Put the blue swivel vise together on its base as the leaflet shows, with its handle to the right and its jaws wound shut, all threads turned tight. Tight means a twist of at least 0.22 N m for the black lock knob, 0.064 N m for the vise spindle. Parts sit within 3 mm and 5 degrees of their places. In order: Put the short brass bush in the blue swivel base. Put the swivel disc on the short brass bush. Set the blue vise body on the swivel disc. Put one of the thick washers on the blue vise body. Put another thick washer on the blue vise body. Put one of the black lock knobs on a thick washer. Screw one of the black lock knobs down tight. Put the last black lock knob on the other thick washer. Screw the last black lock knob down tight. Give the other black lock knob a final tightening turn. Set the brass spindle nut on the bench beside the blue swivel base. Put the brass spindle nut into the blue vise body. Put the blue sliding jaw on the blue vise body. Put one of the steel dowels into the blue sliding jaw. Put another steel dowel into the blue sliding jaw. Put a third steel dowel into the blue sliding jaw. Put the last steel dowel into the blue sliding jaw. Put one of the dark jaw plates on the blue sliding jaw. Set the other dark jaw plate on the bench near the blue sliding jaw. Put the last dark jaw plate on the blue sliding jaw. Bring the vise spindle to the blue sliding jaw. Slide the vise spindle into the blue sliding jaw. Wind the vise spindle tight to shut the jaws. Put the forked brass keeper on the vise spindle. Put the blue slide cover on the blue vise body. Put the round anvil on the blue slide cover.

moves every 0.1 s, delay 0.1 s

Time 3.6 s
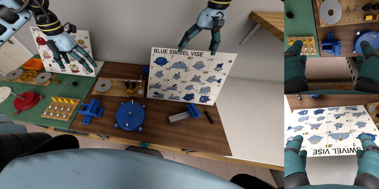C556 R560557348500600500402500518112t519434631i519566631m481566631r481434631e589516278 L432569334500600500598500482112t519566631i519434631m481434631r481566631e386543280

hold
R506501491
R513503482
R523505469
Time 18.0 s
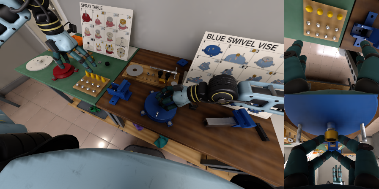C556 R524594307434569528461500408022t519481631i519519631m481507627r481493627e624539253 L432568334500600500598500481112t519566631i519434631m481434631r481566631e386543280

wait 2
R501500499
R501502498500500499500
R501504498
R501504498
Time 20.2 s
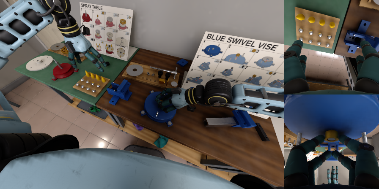C556 R524598307434570528461500408027t519478631i519522632m481508628r481492628e624541254 L443574341500600499598500482112t519566631i519434631m481434631r481566631e391543288

Rt500495500i500505500m500515503r500485503 L550523530
Rm500514503r500486503 L550523530501499500500e539500533
L550523529501499499500e541500530
Rm500505501r500495501 L551523530502498499500
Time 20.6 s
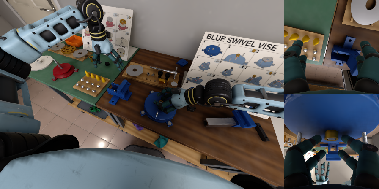C556 R524599307434570528461500408039t519472631i519527631m481523630r481477630e624541254 L461583352499600499599500483112t519566631i519434631m481434631r481566631e404543301

L551524530
L550524530
L547522529501499500500
L543521526
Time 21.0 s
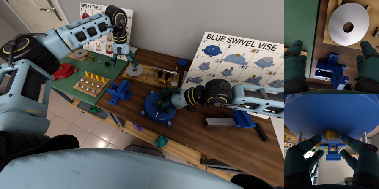C556 R524599307434570528461500408039t519473631i519528631m481526631r481474631e624541254 L479591363500600499599500485112t519566631i519434631m481434631r481566631e421544310

L532520518
L519519510
L507512504
R499498498 L501505501
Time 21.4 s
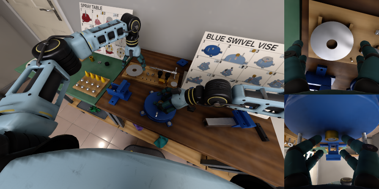C556 R524599307434570528461500408039t519473631i519528631m481526631r481474631e623541254 L490599370499600499599501486112t519566631i519434631m481434631r481566631e436547315

R502490498499500499500
R508482499499500498500 L500500499
R523477498498500494500
R539478497496500490500
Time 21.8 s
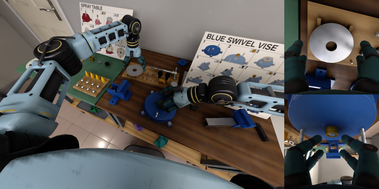C556 R526595306436571527461500408039t519473631i519527631m481526631r481474631e624540252 L490600370500600500599500486112t519566631i519434631m481434631r481566631e437548315

R551478496494500486500
R557479495493500485500
R558480494493500484500
R559480495493500484500e502496481
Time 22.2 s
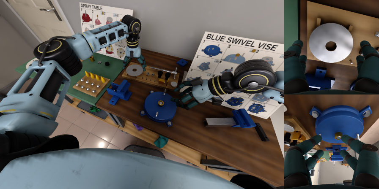C556 R542588306446581523461500408039t519473631i519527631m481526631r481474631e628540241 L490600370500600500599500486112t519566631i519434631m481434631r481566631e437548315

R559480495492500483500
R559480495492500483500
R560481495492500483500
R560481495493500483500
